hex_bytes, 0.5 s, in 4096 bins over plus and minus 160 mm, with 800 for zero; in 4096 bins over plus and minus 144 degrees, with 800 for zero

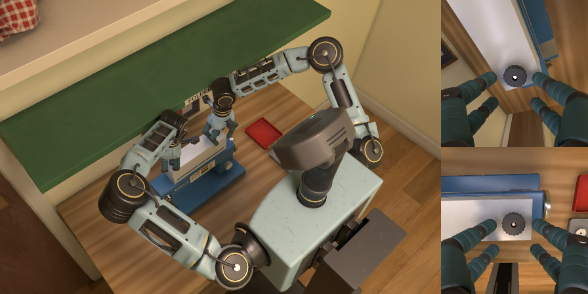R -1 1078 823, -5 100 5, 77 1 64, 42, tips 19 -29 131, 19 29 131, -19 29 131, -19 -28 131. L -171 1073 713, -18 98 9, 23 13 -96, 42, tips 19 29 131, 19 -29 131, -19 -29 131, -19 29 131. Base. Camera 1349, 0 81 58, 100 0 0

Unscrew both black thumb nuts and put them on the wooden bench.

7FD80080A7FD7FF7FCD2C8008957FD8007697FF8007697FF80089E7FF7FE80980C7FE8007F9D2080076B8028008927FD8008927FD80076E7FD800800800
